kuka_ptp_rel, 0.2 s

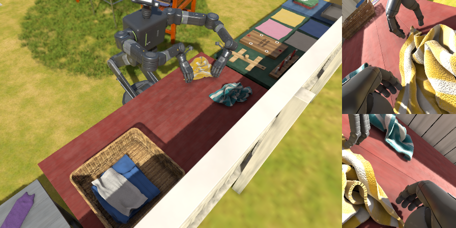R joints 107 12 -105 114 57 -90 115, 454 19 805, 0 0 -100, 99 -17 0, 54, tips 15 12 125, 21 81 125, 4 81 126, -12 82 122, -28 84 110. L joints 93 46 -86 74 119 -70 -66, 566 212 804, -1 0 -100, -4 100 0, 52, tips 15 -13 124, 21 -80 125, 4 -81 125, -13 -80 121, -27 -83 109. Torso joints 174. Base. Camera 1209 -964 1951, -42 45 -79, 72 70 2

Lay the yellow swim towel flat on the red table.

R: PTP_REL {A1 -0.47, A2 -0.13, A3 -0.36, A4 -0.17, A5 -0.55, A6 0.17, A7 0.20}
R: GRIP(54.1)
L: PTP_REL {A1 -0.43, A2 -0.07, A3 0.00, A4 -0.20, A5 -0.10, A6 0.25, A7 -0.33}
L: GRIP(52.3)
